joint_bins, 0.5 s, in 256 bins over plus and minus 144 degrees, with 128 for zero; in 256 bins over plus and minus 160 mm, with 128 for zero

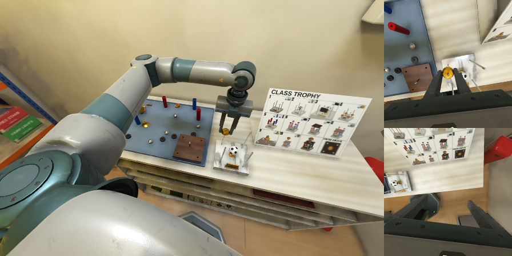R joints 118 59 -93 105 -70 106 -131, 527 -373 355, 0 0 -100, 0 -100 0, 128. L joints 87 27 -84 112 -91 95 -83, 533 75 150, 0 0 -100, 21 -98 0, 36. Torso joints 679. Head 28 49. Camera 125 35 601, 58 31 -75, 47 -88 0

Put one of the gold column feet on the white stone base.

128 128 128 128 128 128 128 255 123 128 124 127 121 123 127 53 128 128 128
